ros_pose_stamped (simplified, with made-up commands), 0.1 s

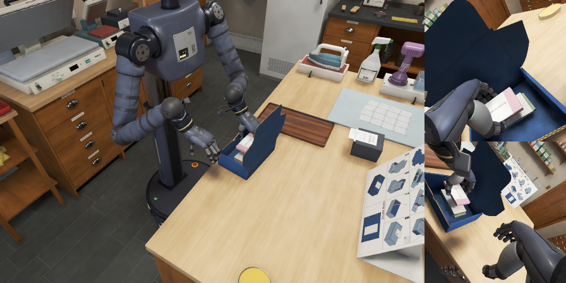R 434 -266 1054, 4 -7 -100, 90 43 0, 67, tips 15 6 125, 21 88 125, 4 89 125, -12 89 122, -28 91 109. L 482 -30 974, 0 1 -100, -100 0 0, 53, tips 15 -11 124, 21 -79 125, 4 -79 125, -13 -79 121, -27 -83 109. Base. Camera 931 -814 1799, -47 57 -68, 78 63 -1
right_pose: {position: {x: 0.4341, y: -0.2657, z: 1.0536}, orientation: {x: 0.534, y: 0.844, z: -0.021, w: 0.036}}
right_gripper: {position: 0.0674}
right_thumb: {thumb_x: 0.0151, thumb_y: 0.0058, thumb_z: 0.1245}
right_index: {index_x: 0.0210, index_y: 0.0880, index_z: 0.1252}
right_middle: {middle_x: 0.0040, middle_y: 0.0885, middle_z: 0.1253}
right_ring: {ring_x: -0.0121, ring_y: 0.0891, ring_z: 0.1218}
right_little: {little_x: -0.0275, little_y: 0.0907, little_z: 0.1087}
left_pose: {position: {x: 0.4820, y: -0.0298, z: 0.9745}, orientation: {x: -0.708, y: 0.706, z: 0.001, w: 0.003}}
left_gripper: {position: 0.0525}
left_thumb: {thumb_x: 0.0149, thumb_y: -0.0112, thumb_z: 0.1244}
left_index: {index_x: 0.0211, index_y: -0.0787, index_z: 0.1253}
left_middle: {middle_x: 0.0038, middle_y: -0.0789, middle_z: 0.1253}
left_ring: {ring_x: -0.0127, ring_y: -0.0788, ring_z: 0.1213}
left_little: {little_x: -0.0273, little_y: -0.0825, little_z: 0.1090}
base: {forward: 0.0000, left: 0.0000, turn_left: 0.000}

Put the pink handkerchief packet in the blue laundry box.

right_pose: {position: {x: 0.4340, y: -0.2651, z: 1.0534}, orientation: {x: 0.534, y: 0.844, z: -0.022, w: 0.036}}
right_thumb: {thumb_x: 0.0150, thumb_y: 0.0059, thumb_z: 0.1245}
right_index: {index_x: 0.0211, index_y: 0.0876, index_z: 0.1252}
right_middle: {middle_x: 0.0040, middle_y: 0.0880, middle_z: 0.1253}
right_ring: {ring_x: -0.0122, ring_y: 0.0895, ring_z: 0.1218}
right_little: {little_x: -0.0274, little_y: 0.0901, little_z: 0.1093}
left_pose: {position: {x: 0.4822, y: -0.0293, z: 0.9461}, orientation: {x: -0.709, y: 0.706, z: 0.000, w: 0.003}}
left_gripper: {position: 0.0375}
left_thumb: {thumb_x: 0.0151, thumb_y: -0.0269, thumb_z: 0.1228}
left_index: {index_x: 0.0209, index_y: -0.0715, index_z: 0.1251}
left_middle: {middle_x: 0.0041, middle_y: -0.0750, middle_z: 0.1250}
left_ring: {ring_x: -0.0126, ring_y: -0.0764, ring_z: 0.1209}
left_little: {little_x: -0.0273, little_y: -0.0830, little_z: 0.1090}
